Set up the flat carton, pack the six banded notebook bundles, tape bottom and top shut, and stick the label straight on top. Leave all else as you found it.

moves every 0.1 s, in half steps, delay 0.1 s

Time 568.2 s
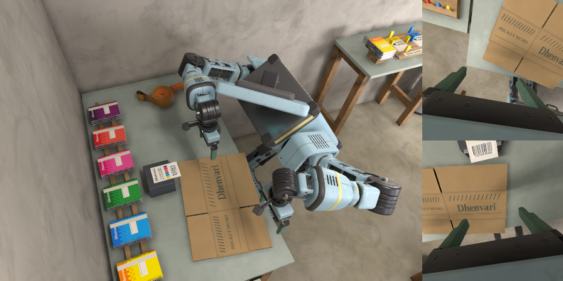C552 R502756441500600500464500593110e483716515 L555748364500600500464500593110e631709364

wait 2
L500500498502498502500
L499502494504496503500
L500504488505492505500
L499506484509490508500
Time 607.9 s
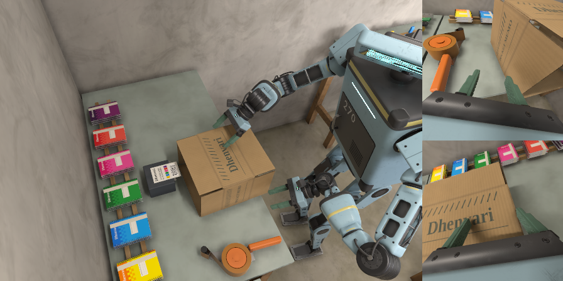C552 R513752452434570471463504593100e588749525 L567775394410543490493509599056e629740326

L572462539498474542500e532590574
L534468558498476540500e538596597
L496476573499476538500e534592619
L466484579497478534500e526576625
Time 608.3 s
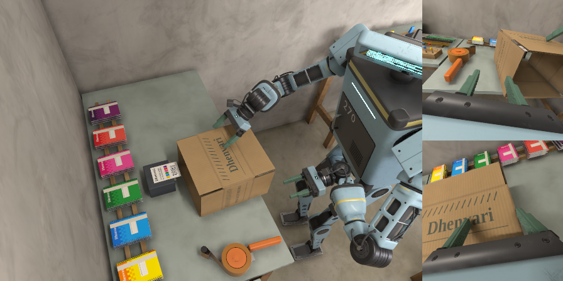C552 R513752452434570471463504593100e588749525 L578768402405519475475505597056e635755339

L455492575499482526500e522554616
L468498547499490514500e514528572
L489500516e506508524
hold
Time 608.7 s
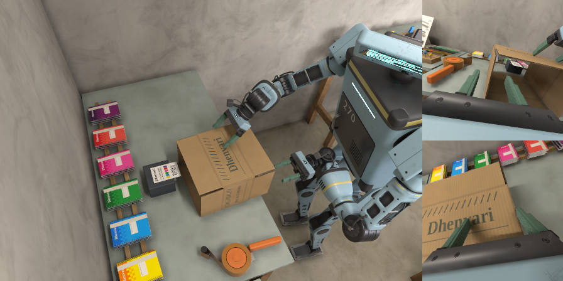C552 R513752452434570471463504593100e588749525 L571766416408500462462500592056e639767362

L500502500500502500500
L500502500500502500493
L477500491e505500495
L446500475e502498490
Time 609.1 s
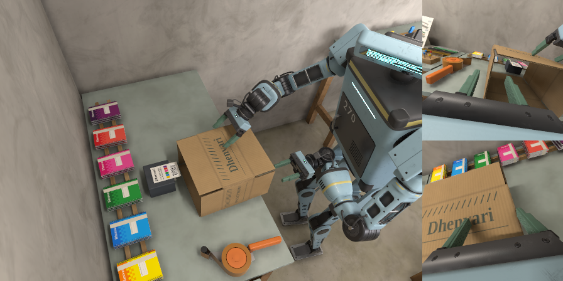C552 R513752452434570471463504593100e588749525 L571766416407500462462500593049e640767362

L433502469498500500493
L438502472
L453502479500500500493
L466502485
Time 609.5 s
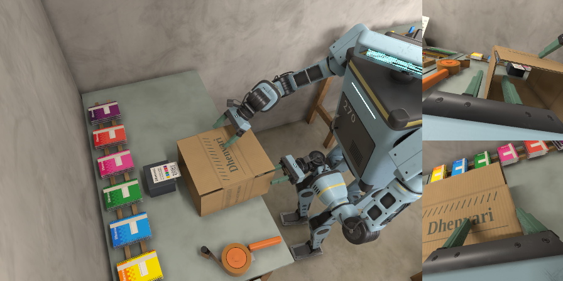C552 R513752452434570471463504593100e588749525 L559766411407500462462501593042e638766360

L479502492500500498493
L491500496
L498500500500500500493
L500500500
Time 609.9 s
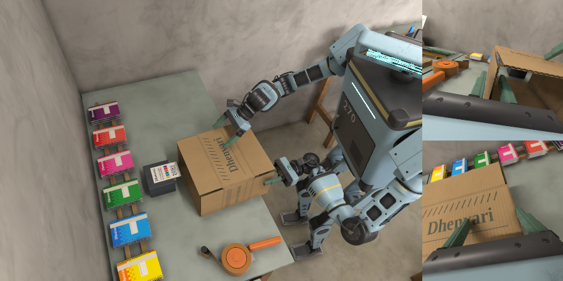C552 R513752452434570471463504593100e588749525 L554766409407500462462500593022e636765359

L500500500500500500493
hold
L498502500500500500495
hold
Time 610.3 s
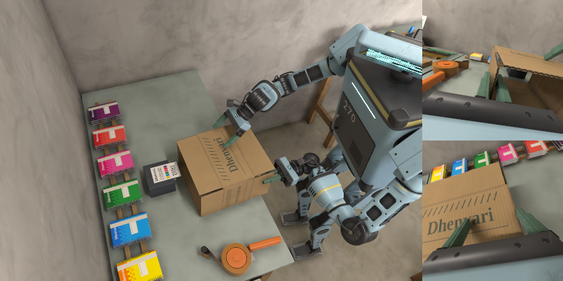C552 R513752452434570471463504593100e588749525 L554766409407500462462500593014e636765359

L500500500500500500497
hold
hold
L498500502500502500497
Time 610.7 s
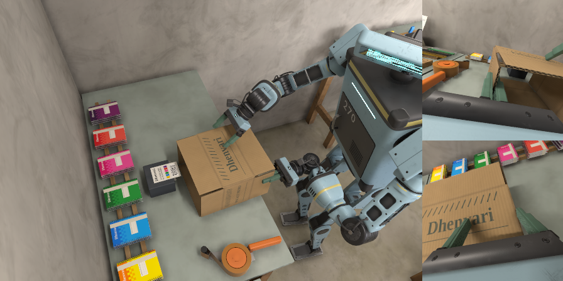C552 R513752452434570471463504593100e588749525 L554766408408500462462500592003e636765359

hold
hold
R519486518499500506460 L498500502500502500504
R542466537497500514460
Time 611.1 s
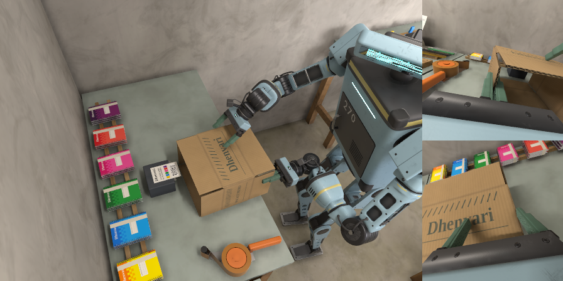C552 R513752452434570471463504593100e588749525 L554766408408500462462500592003e636765359

R566466548493500523462
R586486549490498529500
R594496549488498530500
R592496551488498530500
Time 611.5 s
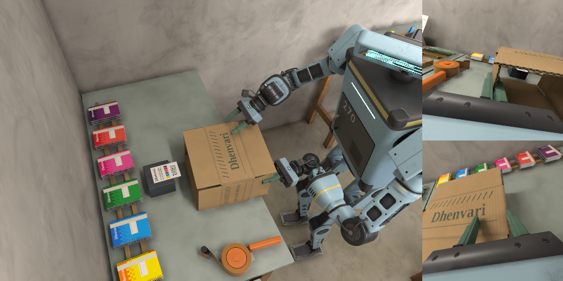C552 R528747463423555468463502593056e605754543 L554766408407500462462500593003e636765358

R581504553488500532500e614494596 L500500500
R576514551487500534500e623484591
R554534539487500536500e628494556
R527556528487500536500
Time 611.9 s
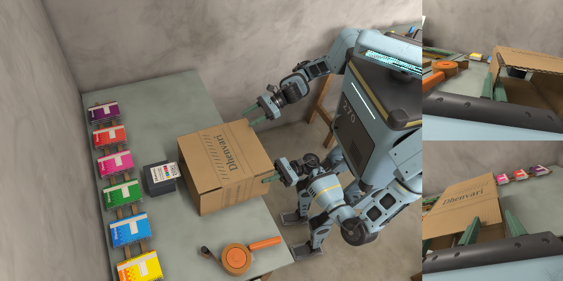C552 R543748473413535465463502593056e624753558 L554766409407500463463501593003e636765358

R509570518487500534500
R500568510491500527500
R497560506493500523500
R493552503494500521500e587546397
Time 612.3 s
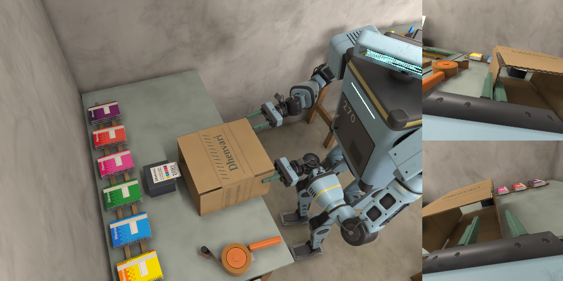C552 R546762478408508462462501593056e655761550 L554766409407500463463501593003e636765358

R498540502497500514500e561530418
R500518500e524512462
Re503502493
hold
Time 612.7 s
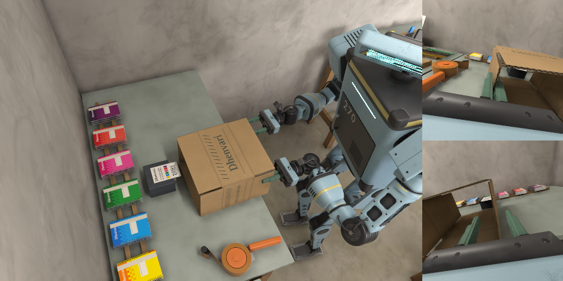C552 R545769478407500462462500593056e663765539 L554766408407500463463501593003e636765358

R496498499500500500493
R471496492
R442492485498502498493
R438494484496502497500
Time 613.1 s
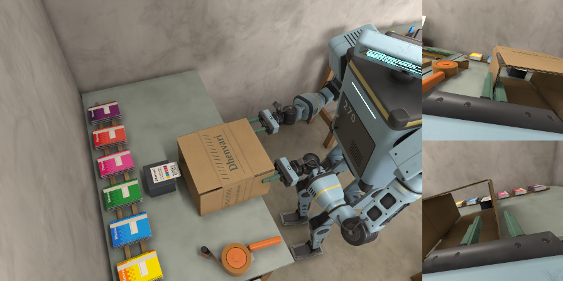C552 R541768477407500463463500593043e654766541 L554766409407500463463501593003e636764358

R456498487498500500493
R479500492500500500500
R494500497500500500493
hold
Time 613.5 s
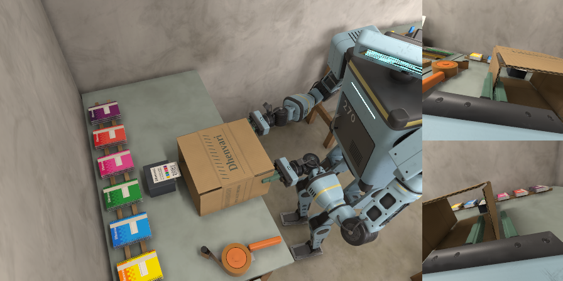C552 R533767475407500463463501593029e647767540 L554766409407500463463501593003e636764358

R500500500500500500493
hold
R500500500500500500493
hold
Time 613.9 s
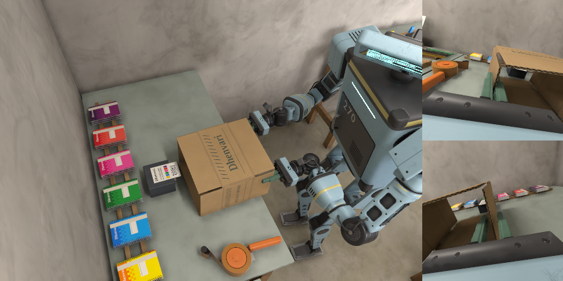C552 R533767475407500463463501593015e647767540 L554766409407500463463501593003e636764358

R502500500500500500495
hold
R500500500500500500497
hold
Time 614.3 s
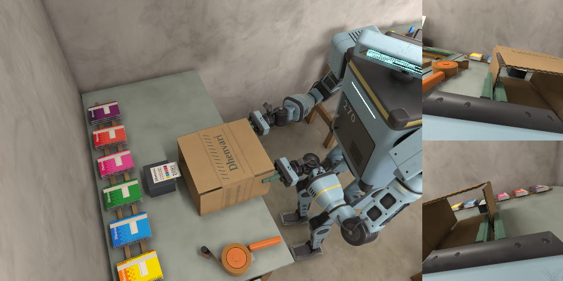C552 R533767475407500463463501593009e648767540 L554766409407500463463501593003e636764358

R500500500500500500497
hold
hold
R500500500502500500504
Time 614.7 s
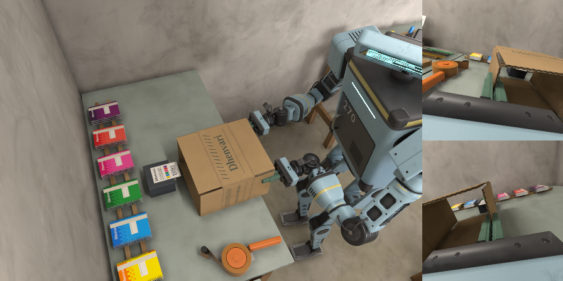C552 R533767475407500463463502593003e648767540 L554766409407500463463501593003e636764358

hold
hold
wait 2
R495470495503498493500 L492470490504504491500
R491442492507496485500 L485440481507510483500e485482464
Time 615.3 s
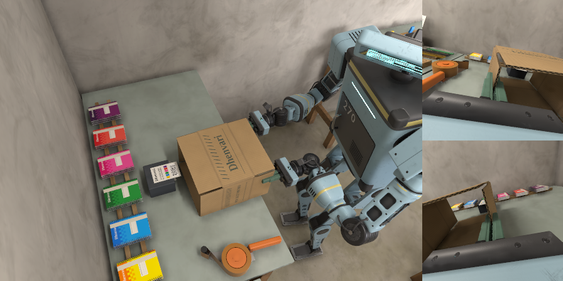C552 R533767475407501464464502593003e644765544 L554766408407501463463501593003e636764357

R489426492510494480500 L480424476510514478500e477472453
R489426492509494475500 L477424473511516474500e472468454
R489420494510492471500 L475418471514520472500e468462455
R489426496508490467500 L474426468516520469500e466458455
